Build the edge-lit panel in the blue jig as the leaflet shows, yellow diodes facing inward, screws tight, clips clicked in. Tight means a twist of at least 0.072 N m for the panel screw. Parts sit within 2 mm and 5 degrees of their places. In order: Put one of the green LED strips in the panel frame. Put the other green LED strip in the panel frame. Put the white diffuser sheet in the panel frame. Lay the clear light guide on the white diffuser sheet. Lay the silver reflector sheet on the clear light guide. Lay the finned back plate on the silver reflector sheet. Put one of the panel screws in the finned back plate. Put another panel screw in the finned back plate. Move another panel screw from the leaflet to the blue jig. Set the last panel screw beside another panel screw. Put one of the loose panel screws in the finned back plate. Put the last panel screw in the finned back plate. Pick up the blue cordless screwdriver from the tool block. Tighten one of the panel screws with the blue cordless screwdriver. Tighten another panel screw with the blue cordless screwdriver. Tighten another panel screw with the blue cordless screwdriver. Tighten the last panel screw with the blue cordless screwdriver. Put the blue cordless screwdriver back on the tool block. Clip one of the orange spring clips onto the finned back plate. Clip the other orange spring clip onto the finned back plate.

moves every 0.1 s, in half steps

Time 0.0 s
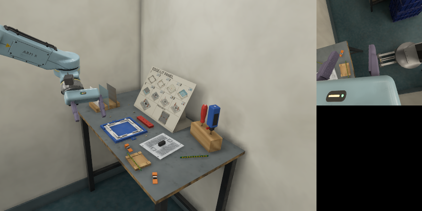C526 R440589402535566434414495449072e367524386

hold
B503500500
B512500500
B523500500
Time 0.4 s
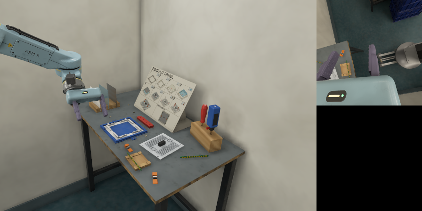C526 R442589404535566434414495449072e369524387

B535500500
B545500500
B553500500
B558500500
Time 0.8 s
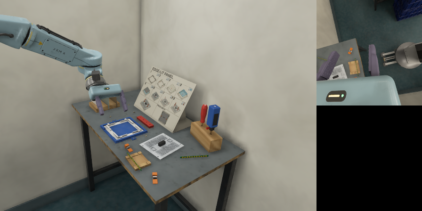C526 R459589416535566434414495449072e383524398

B562500500
B564500499
B564500499
B560500500
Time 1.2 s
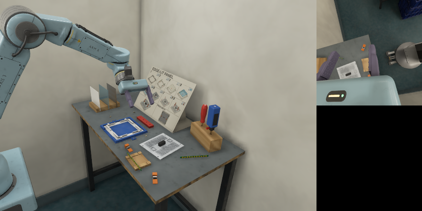C526 R481589432535566434414495449072e405524414

B554500500
B547500500
B538500500
B528500500
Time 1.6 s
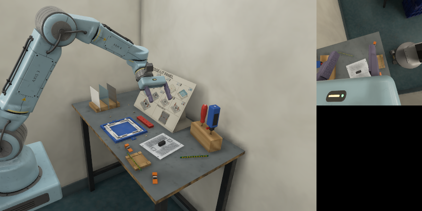C526 R497589444535566434414494449072e422524426

B516500500
hold
hold
hold
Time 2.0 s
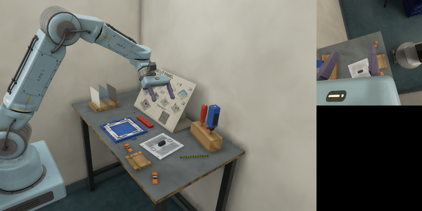C526 R499589445535566434414495449072e426524429

hold
hold
hold
R515518506502490502460
R531536513505482505460
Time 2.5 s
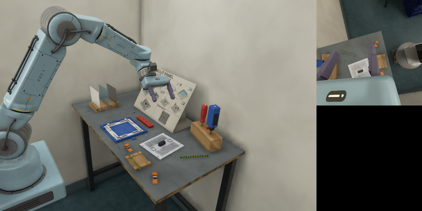C526 R500590446537567435416495447072e426524429

R544550521506474509460
R553560524506468509500
R557564525508466509500
R559566526508466511500
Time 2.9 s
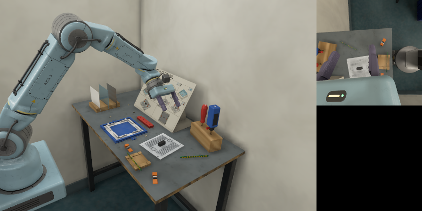C526 R511602451544572447430492430067e435530428

R562568530508466511460
R562570532508466511465
R562570532508468511500e559550490
R562570532506466511500e561556488
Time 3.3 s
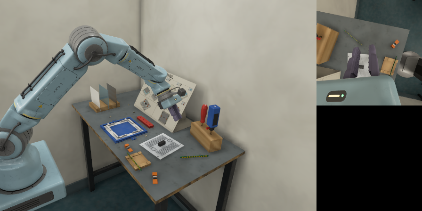C526 R522615457549578461447490416020e447539427

R564574532506466511500
R563574534508466511500
R561574536508466509500
R561572534508466509500
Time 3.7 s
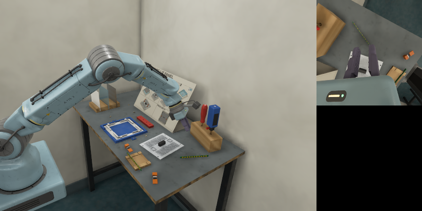C526 R538633465550584479474491404020e460553426

R559574535510466509500
R558576533509466507500
R555576535509464507500
R550570534509466505500
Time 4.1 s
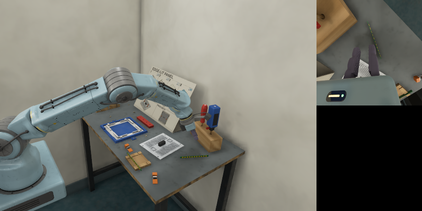C526 R550649473547588496499496400020e470571425

R539556524507474503500
R525540516504482501500
R513520508502490502500
hold
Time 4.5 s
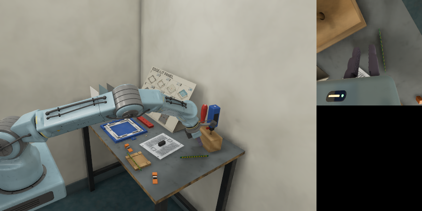C526 R556658476545589506514500401020e475583425

hold
hold
R485520484e502498475
R472538466502500500500e502488463
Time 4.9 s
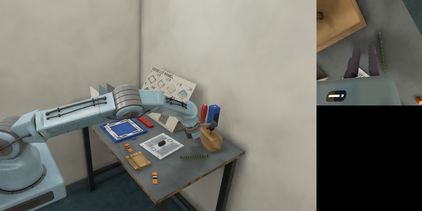C526 R555660475545589506514500401020e475583423

R469544461e500486464
R470540467e500490474
R478540477e501502484
R488534490
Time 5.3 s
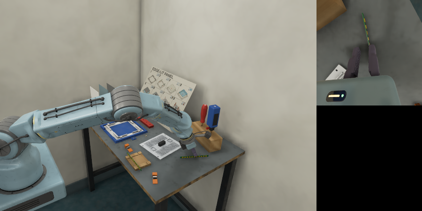C526 R549668468546589507514501401020e475581417

R493532497
R494538501
R493538505
R502502502500500500500
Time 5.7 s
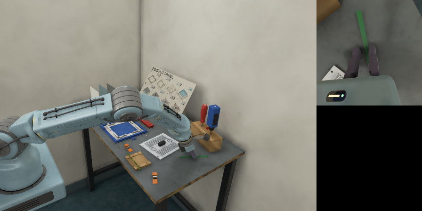C526 R548670467546588506514500401020e475581417

hold
hold
hold
hold
R506498501498500512500
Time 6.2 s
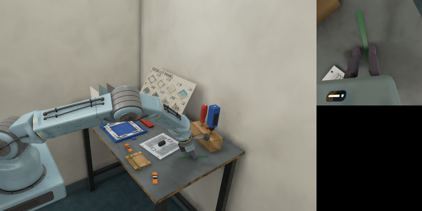C526 R548670467546588507514500401020e475581417

R511496502496502525500
R512496502497502529500
R511498502497500529500
R511504502496500527500
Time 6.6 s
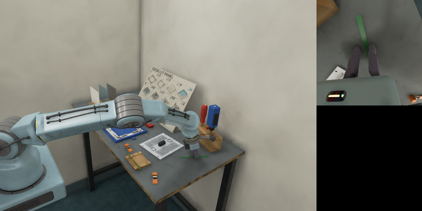C526 R551670467528596504513500401020e477590420

R509510503498500525500
R505512503498500514500
R502510502499500506500
R502510502
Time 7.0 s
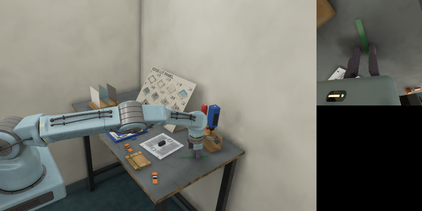C526 R552671468516599503513501401020e478598425

hold
hold
R502510502500500498480
hold
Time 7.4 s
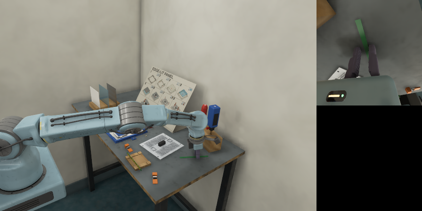C526 R552671468516599502512500401014e478598425

hold
hold
hold
hold
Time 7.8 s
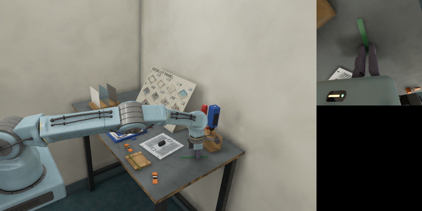C526 R552671468516599502512500401007e478598425

R500500502
R500480502
R493466505
R480464514498500500500
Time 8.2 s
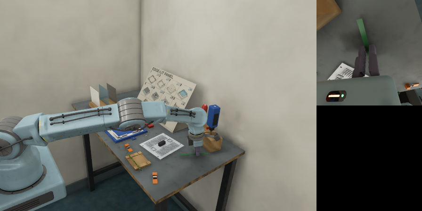C526 R551666469516599502512500401007e477594425

R458476529498498500500
R435480548498494500500
R420484556500492500500e486444502
R415490561500490502500e487456504
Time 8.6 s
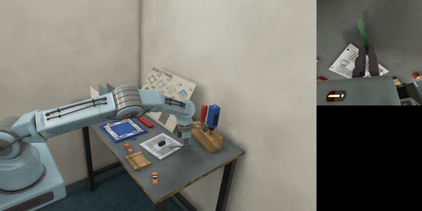C526 R536663479516599502517499401007e475583425

R413492561500490502500
R415494561500490500500
R415494559500488500500
R415494559500488500500
